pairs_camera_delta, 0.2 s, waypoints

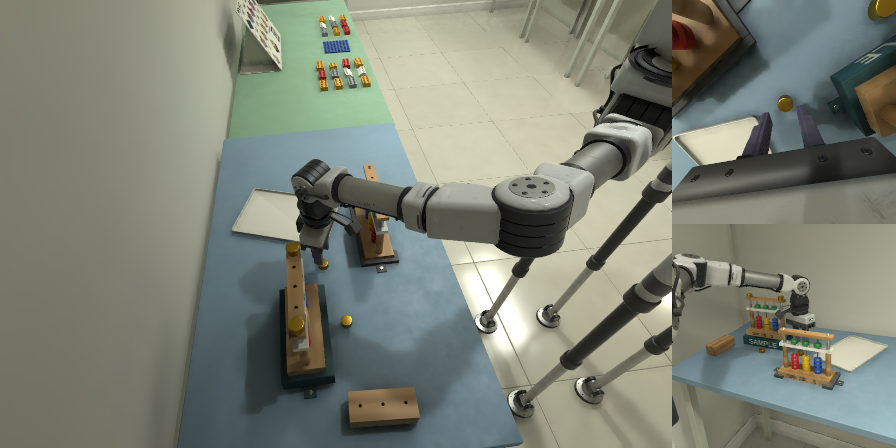R -34 66 841, 4 66 75, -26 73 -63, 35. Base. Camera 1521, -4 -67 -75

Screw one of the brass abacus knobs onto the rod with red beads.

position x=+1 y=+25 z=+24 rotation rx=+0.1 ry=+0.6 rz=+0.7 | base forward=+0 left=+0 turn_left=+0.0
